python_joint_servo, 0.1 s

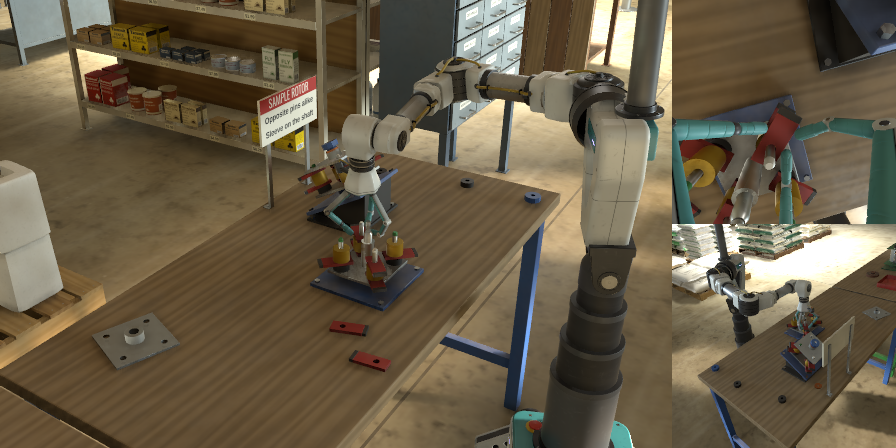R joints 88 39 -94 112 82 -90 -129, 550 -141 63, -1 -9 -100, -93 -37 4, 35, tips 0 -31 171, 17 12 166, -16 13 166. Torso joints 332. Base. Camera 317 1476 988, 16 -86 -48, -98 -18 -1
arm.servo_j([1.532, 0.683, -1.643, 1.952, 1.435, -1.573, -2.247])
arm.gripper.move(0.035)
arm.move_thumb(0.000, -0.031, 0.171)
arm.move_index(0.017, 0.012, 0.166)
arm.move_middle(-0.016, 0.013, 0.166)
torso.move(0.332)
base.move(0.000, 0.000, 0.000)

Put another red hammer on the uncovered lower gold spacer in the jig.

arm.servo_j([1.575, 0.700, -1.616, 1.975, 1.485, -1.611, -2.248])
arm.gripper.move(0.044)
arm.move_thumb(0.000, -0.035, 0.185)
arm.move_index(0.023, 0.015, 0.166)
arm.move_middle(-0.022, 0.015, 0.166)
